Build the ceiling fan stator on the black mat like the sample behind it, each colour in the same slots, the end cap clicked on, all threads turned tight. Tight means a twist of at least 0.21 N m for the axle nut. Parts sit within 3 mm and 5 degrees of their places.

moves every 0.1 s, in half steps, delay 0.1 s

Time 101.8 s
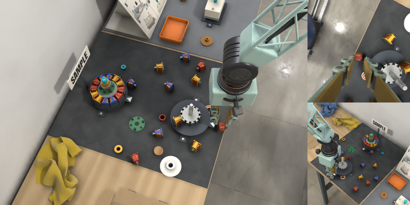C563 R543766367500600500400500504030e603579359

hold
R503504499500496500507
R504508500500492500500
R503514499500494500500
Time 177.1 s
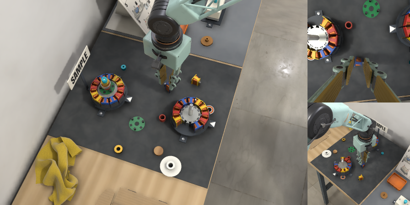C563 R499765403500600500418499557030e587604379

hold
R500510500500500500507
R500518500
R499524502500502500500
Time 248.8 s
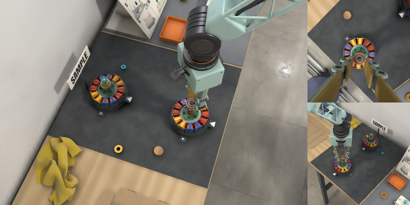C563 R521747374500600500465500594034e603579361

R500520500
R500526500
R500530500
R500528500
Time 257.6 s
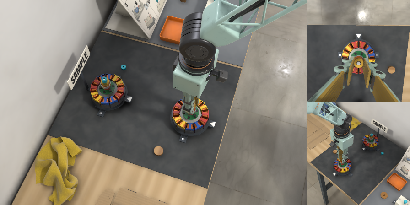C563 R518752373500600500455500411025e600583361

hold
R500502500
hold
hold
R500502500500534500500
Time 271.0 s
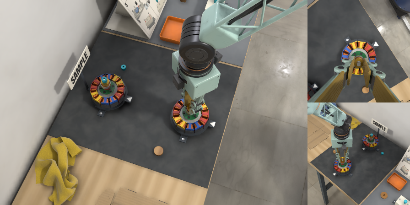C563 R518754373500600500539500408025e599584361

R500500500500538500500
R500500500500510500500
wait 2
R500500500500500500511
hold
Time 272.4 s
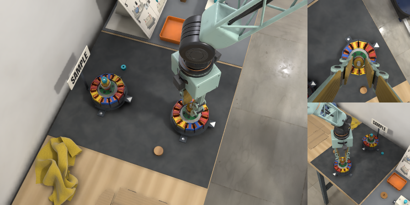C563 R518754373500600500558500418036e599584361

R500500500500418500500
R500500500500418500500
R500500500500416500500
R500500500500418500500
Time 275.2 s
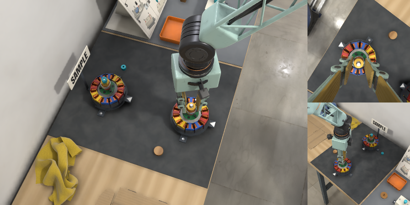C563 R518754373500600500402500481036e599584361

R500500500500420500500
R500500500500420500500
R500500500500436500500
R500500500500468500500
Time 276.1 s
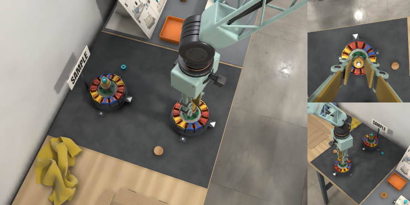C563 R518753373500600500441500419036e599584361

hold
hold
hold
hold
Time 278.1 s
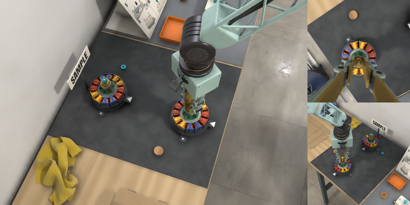C563 R518754373500600500455500589025e599584361

R500500500500580500500
R500500500500578500500
R500500500500578500500
R500500500500580500500
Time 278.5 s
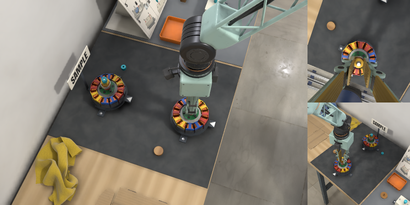C563 R518754373500600500513500599025e599584361

R500500500500580500500
R500500500500578500500
R500500500500580500500
R500500500500580500500
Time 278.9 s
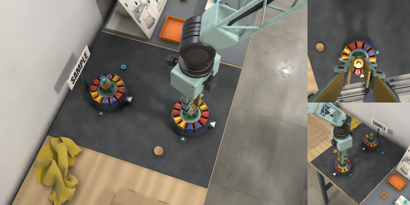C563 R518754373500600501568500574025e599584361

R500500500498582499500
R500500500500582500500
R500500500500582500500
R500500500500582500500
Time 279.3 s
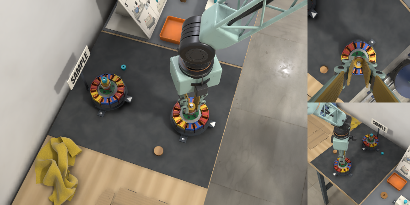C563 R518754373500600501598500521025e599584361

R500500500498582499500
R500500500500582500500
R500500500500582500500
R500500500500582500500
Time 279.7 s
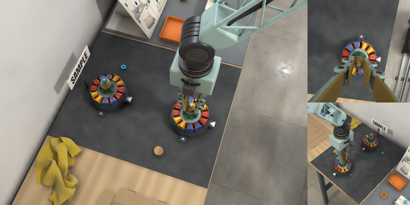C563 R518754373500600500592500460025e598584361

R500500500500584500500
R500500500499584502500
R500500500499582502500
R500500500500582500500
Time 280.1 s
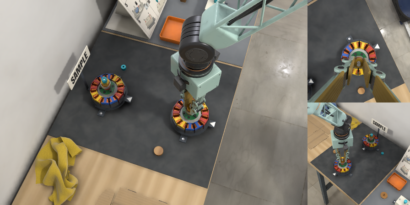C563 R518754373500600500550500413025e599584361

R498500499500564500500
R498500499500530500500
hold
hold
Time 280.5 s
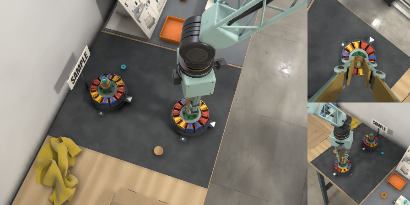C563 R518754373500600500515500401025e598584361

R500500500500500500511
hold
hold
hold
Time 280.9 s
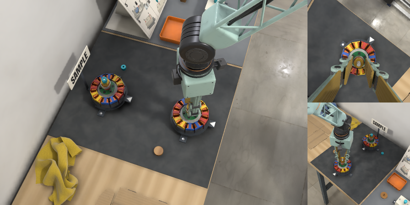C563 R518754373500600500515500401036e599584361

R500500500500494500500
R500500500500464500500
R500500500500434500500
R500500500500420500500
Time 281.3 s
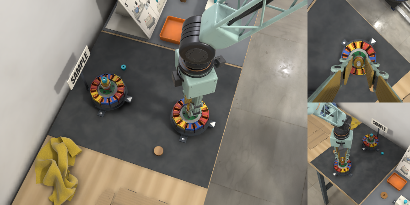C563 R518754373500600500533500406036e599584361

R500500500500416500500
R500500500500418500500
R500500500500418500500
R500500500500418500500
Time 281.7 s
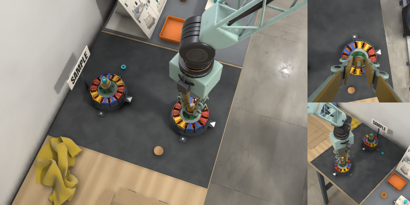C563 R518754373500600500582500443036e599584361

R500500500500418500500
R500500500500418500500
R500500500500418500500
R500500500500418500500
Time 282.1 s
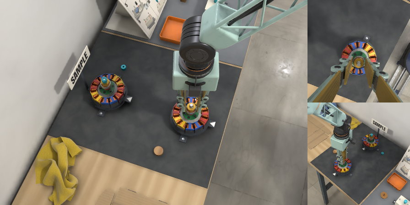C563 R518754373500600500600500502036e599584361

R500500500500418500500
R500500500500418500500
R500500500500418500500
R500500500500420500500
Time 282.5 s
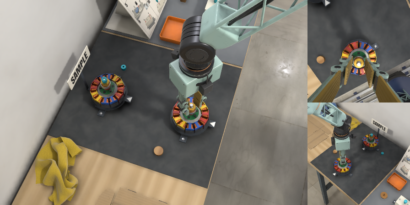C563 R518754373500600500580500560036e599584361

R500500500500420500500
R500500500500420500500
R500500500500422500500
R500500500500422500500
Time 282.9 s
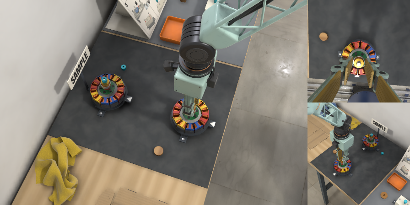C563 R518754373500600500531500595036e599584361

R500500500500422500500
R500500500500422500500
R500500500502420501500
R500500500502420501500
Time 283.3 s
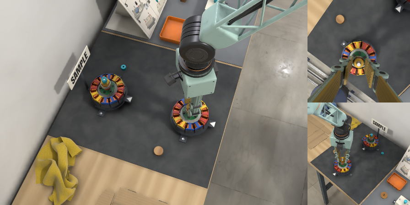C563 R518754373500600500472500596036e599584361

R500500500500422500500
R500500500500422500500
R500500500500420500500
R500500500500420500500
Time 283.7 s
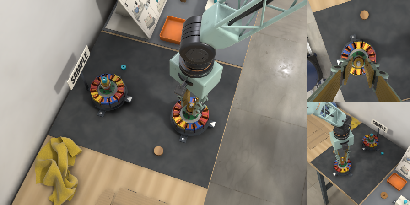C563 R518754373500600500422500563036e599584361

R499502502500422500500
R500500500500422500500
R500500500500420500500
R500500500500422500500
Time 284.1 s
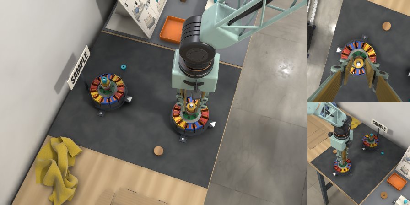C563 R518754373500600500400500508036e599584361

R500500500500422500500
R500500500500422500500
R500500500500420500500
R500500500500420500500
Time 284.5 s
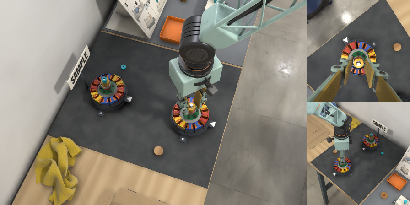C563 R518754373500600500413500450036e598584361

R500498500500428500500
R500500500500458500500
hold
hold
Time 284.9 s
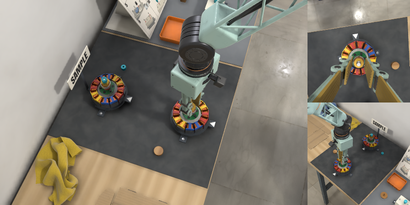C563 R518754373500600500442500419036e598584361

R500500500500502500480
hold
hold
hold
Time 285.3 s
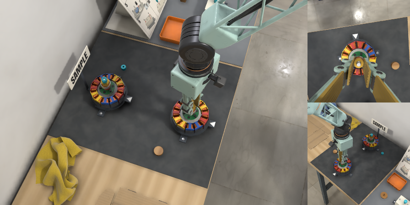C563 R518754373500600500441500419025e598584361

hold
R500500500500520500500
R500500500500552500500
R500500500500574500500
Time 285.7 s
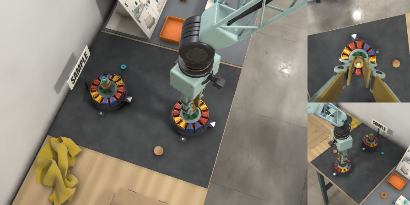C563 R518754373500600500432500427025e598584361

R500500500500580500500
R500500500500580500500
R500500500500580500500
R500500500500578500500
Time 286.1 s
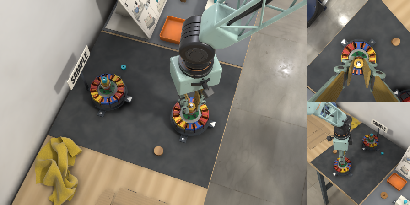C563 R518754373500600500402500478025e598584361

R500500500500580500500
R500500500500580500500
R500500500500580500500
R500500500500578500500
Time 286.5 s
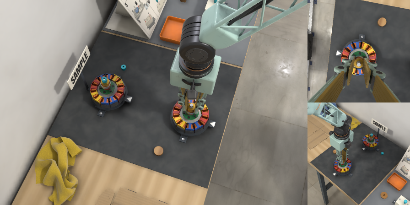C563 R518754373500600500407500537025e598584361

R500500500500578500500
R500500500500580500500
R500500500500580500500
R500500500500580500500
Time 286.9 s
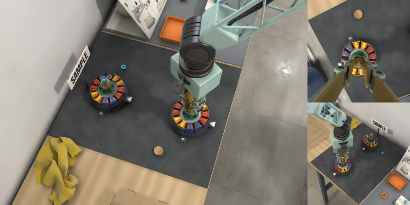C563 R518754373500600500445500583025e598584361

R500500500500578500500
R500500500500578500500
R500500500500580500500
R500500500500580500500
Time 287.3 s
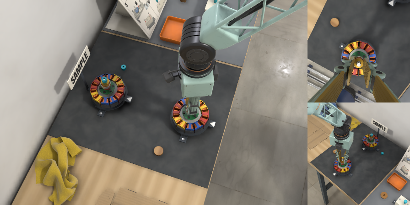C563 R518754373500600500501500600025e598584361

R500500500500580500500
R500500500500580500500
R500500500500580500500
R500500500500578500500
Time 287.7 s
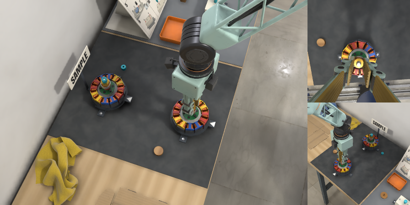C563 R518754373500600500559500581025e598584361

R500500500500580500500
R500500500500582500500
R500500500500582500500
R500500500500582500500
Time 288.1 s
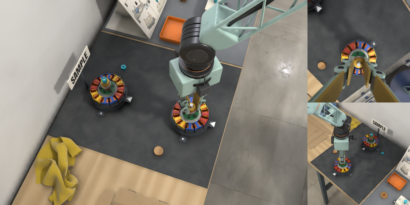C563 R518754373500600500595500533025e598584361

R500500500500582500500
R500500500500582500500
R500500500500582500500
R500500500500582500500
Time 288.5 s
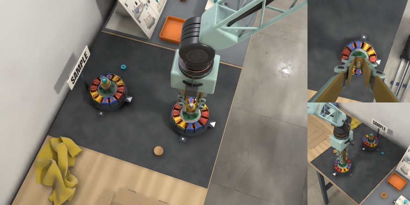C563 R518754373500600500596500471025e598584361

R500500500500582500500
R500500500500584500500
R500500500500584500500
R500500500500582500500
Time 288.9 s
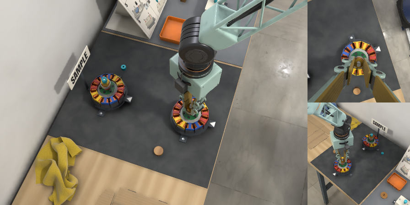C563 R518754373500600500560500420025e598584361

R500500500500580500500
R500500500500556500500
R500500500500524500500
hold
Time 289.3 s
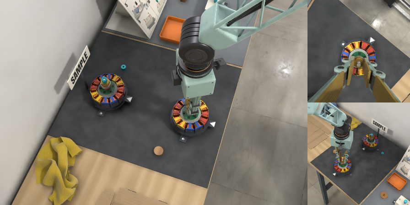C563 R518754373500600500516500401025e598584361

hold
R500498500500500500511
hold
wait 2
R500500500
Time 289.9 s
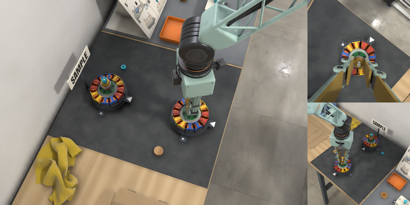C563 R518754373500600500515500401034e598584361

hold
R500500500500490500500
R500500500499460502500
R500500500500432500500
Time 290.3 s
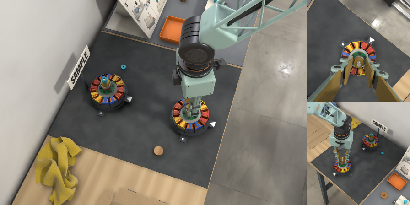C563 R518754373500600500518500402036e598584361

R500500500500420500500
R500502500500418500500
R500500500500420500500
R500500500500420500500
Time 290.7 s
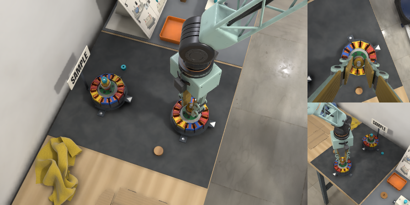C563 R518754373500600500568500426036e598584361

R500500500500420500500
R500500500500420500500
R500500500500420500500
R500500500500418500500
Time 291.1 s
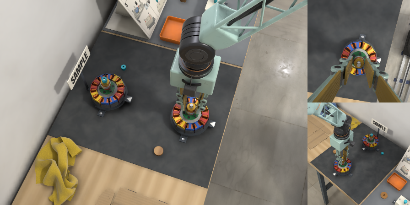C563 R518754373500600500598500478036e598584361

R500500500500418500500
R500500500500420500500
R500500500500420500500
R500500500500420500500
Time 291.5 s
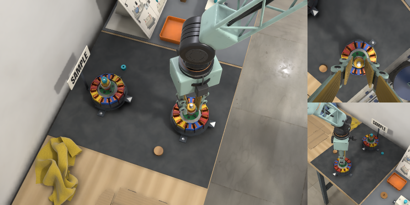C563 R518754373500600500592500539036e598584361

R500500500500420500500
R500500500500420500500
R500500500500420500500
R500500500500420500500
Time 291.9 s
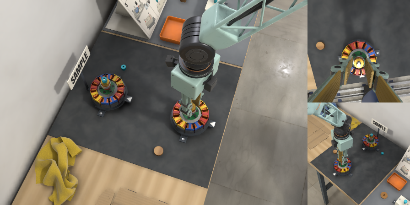C563 R518754373500600500553500585036e598584361

R500500500500422500500
R500500500500420500500
R500500500500420500500
R500500500500420500500
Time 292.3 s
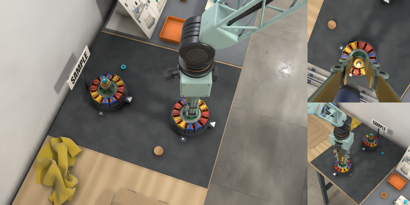C563 R518754373500600500495500600036e598584361

R500500500500420500500
R500500500500420500500
R500500500502420501500
R500500500502420501500
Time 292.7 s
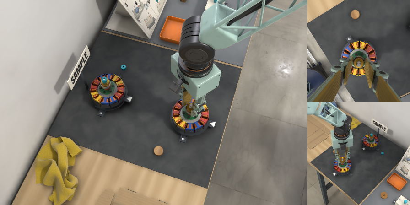C563 R518754373500600500438500579036e598584361

R500500500500420500500
R500500500500420500500
R500500500500422500500
R500498500500422500500
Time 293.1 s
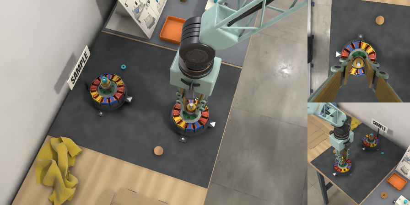C563 R518754373500600500404500529036e598584361

R500500500500434500500
R500500500500466500500
hold
hold
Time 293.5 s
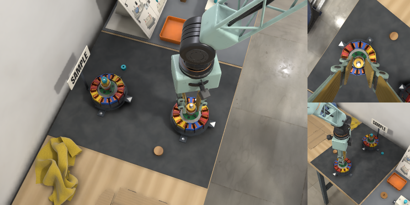C563 R518754373500600500401500484036e598584361

hold
R500500500500502500480
hold
hold
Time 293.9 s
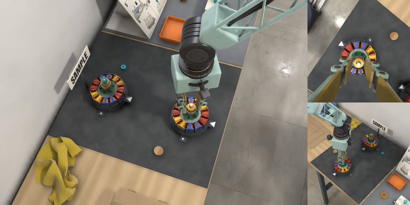C563 R518754373500600500401500485036e598584361

hold
hold
R500500500
R500500500500514500500
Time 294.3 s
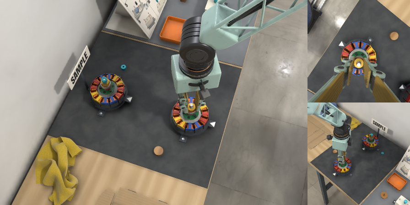C563 R518754373500600500401500485025e598584361

R500500500500546500500
R500500500500570500500
R500500500500580500500
R500500500500582500500
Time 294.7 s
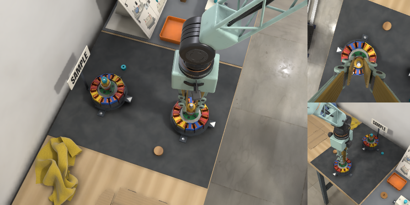C563 R518754373500600500403500522025e598584361

R500500500500582500500
R500500500500580500500
R500500500500582500500
R500500500500582500500
